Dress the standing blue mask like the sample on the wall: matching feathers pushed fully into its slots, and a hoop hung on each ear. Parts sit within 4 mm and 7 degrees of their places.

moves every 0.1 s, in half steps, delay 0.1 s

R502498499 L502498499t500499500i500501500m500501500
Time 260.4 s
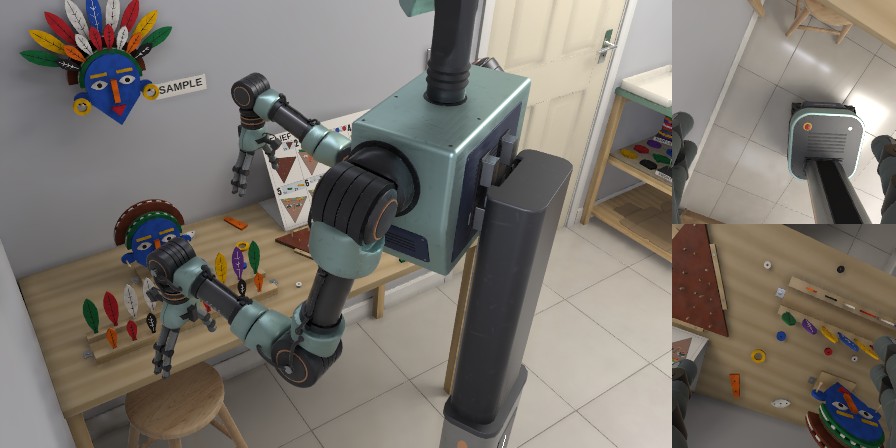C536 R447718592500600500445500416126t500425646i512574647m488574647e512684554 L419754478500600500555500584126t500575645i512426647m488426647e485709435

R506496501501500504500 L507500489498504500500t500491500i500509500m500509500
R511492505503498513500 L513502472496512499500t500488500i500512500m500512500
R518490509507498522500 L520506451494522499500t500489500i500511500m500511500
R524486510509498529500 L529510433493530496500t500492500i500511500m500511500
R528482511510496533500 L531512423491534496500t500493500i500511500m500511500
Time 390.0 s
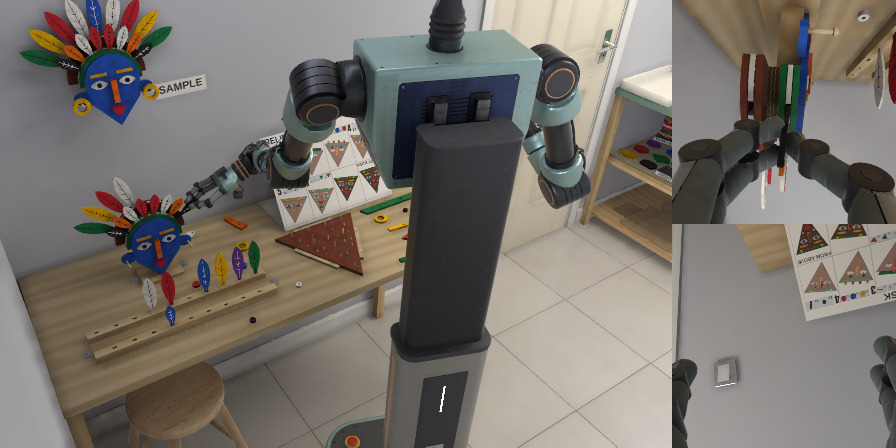C536 R580695663465561571407488464126t500425646i512574647m488574647e632705564 L397754614419543460546504411000t500508645i512493646m488492646e468697568

hold
hold
hold
L492504492500498500500
L483510486
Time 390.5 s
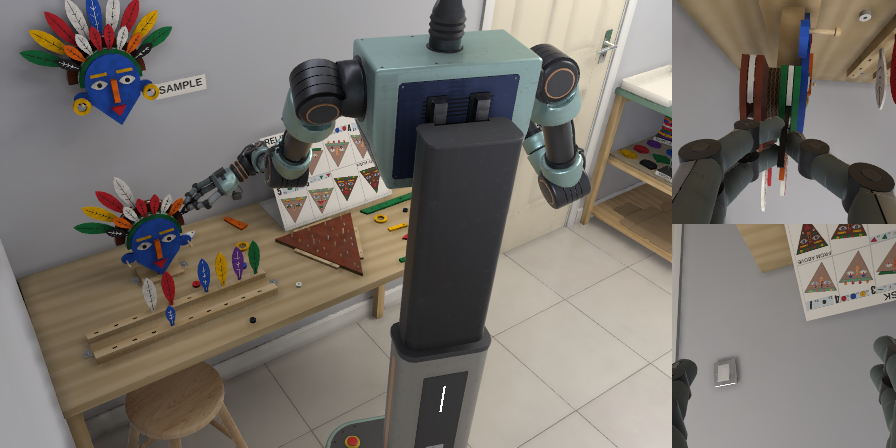C536 R580695663465561571407488464126t500425646i512574647m488574647e632705564 L396755613419543459546503411000t500508645i512493646m488492646e467697568

L479512485
L484510488
L492504492
hold
hold
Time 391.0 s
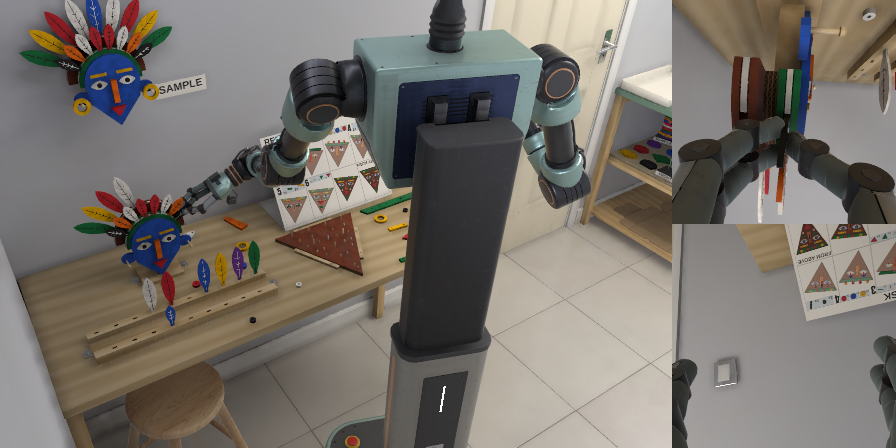C536 R580695663465561571407488464126t500425646i512574647m488574647e632705564 L393757611419543459547503412000t500508645i512493646m488492646e465696568

hold
Lt500485492i500513494m500512494
L499498498t500495498i500504498m500504498
L500498498t500501500i500499500m500499500
Lt500502500i500498500m500498500
Lt500503500i500497500m500497500
L504496499t500504500i500496500m500496500
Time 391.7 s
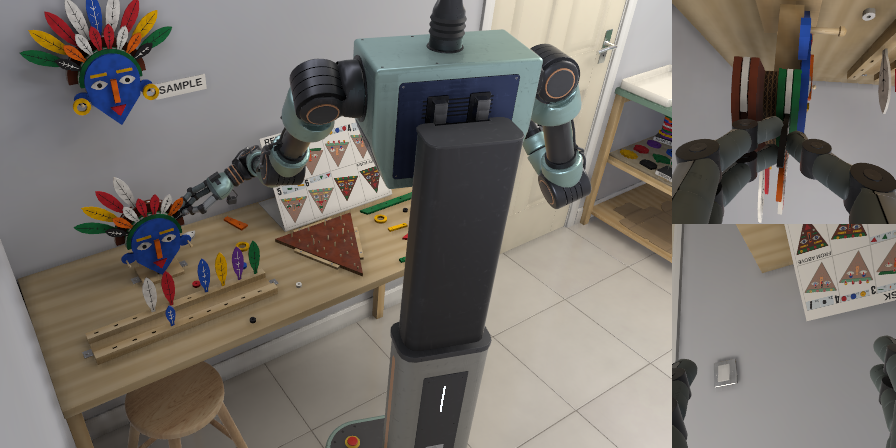C536 R580695663465561571407488464126t500425646i512574647m488574647e632705564 L393757611419543459547503412002t500510645i512491647m488491647e465696568

L519486507500498498500t500511500i500490500m500491500
L534474514501498496500t500509500i500492500
L539472509504498491500t500506500
L540476497508498483500
L536484478510496476500
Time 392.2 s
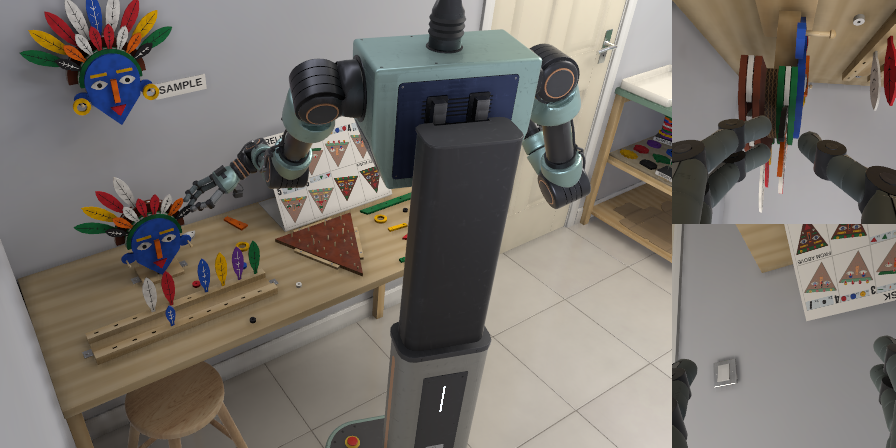C536 R580695663465561571407488464126t500425646i512574647m488574647e632705565 L399753613422548459548503412021t500520645i512482647m488482647e468699564

L536492461511494470500
L537502441512492468500
L537512425512492468500
L536526410511494470500
L531538405511494472500
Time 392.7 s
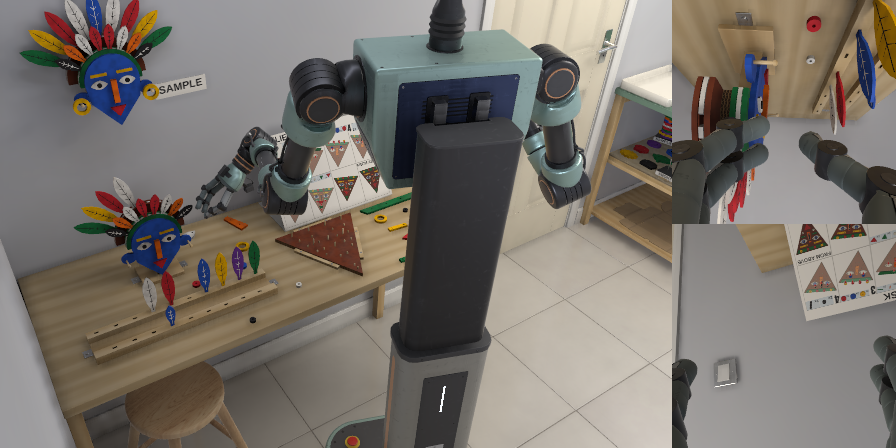C536 R580695663465561571407488464126t500425646i512574647m488574647e632705565 L410754600441571462553499415021t500520645i512481647m488481647e466707543

L519550406513496472500
L506556415514498475500
L493562426516498475500
L481562442520498476500
L473556457520500478500
